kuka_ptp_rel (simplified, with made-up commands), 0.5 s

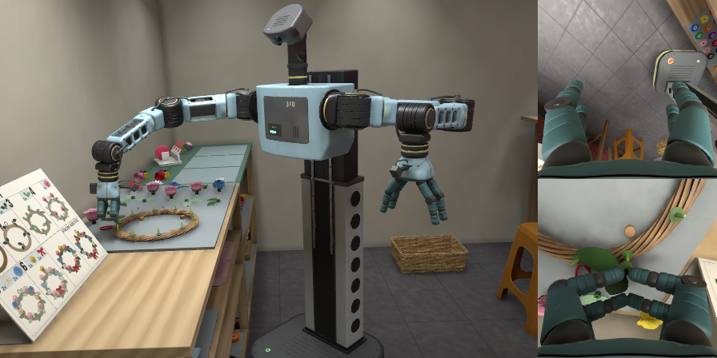R joints 92 37 -111 63 -85 69 147, 604 -300 60, 9 -6 -99, 52 85 0, 3, tips 19 -11 109, 19 9 109, -19 5 108, -19 -6 108. L joints 96 134 -91 131 -91 96 -94, 203 501 159, 0 0 -100, 0 -100 0, 112, tips 19 66 131, 19 -66 131, -19 -66 131, -19 66 131. Torso joints 681. Base. Camera 1128 1018 513, -65 -72 -25, -73 68 -5

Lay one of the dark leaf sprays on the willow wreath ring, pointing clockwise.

R: PTP_REL {A1 -2.10, A2 -1.02, A3 -0.18, A4 -1.74, A5 -0.28, A6 -1.62, A7 -0.25}
R: GRIP(0.0)
